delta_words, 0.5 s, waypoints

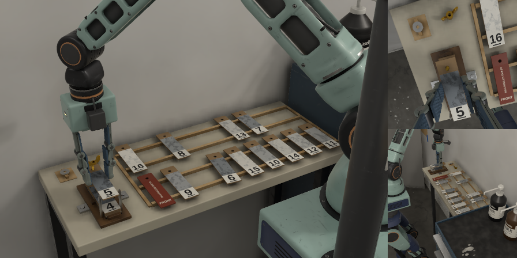R -210 660 930, 1 100 0, 88 -1 48, 35. Base. Camera 738, 0 51 86, 100 1 0

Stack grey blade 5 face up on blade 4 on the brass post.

R down 27 close 9 B500500500
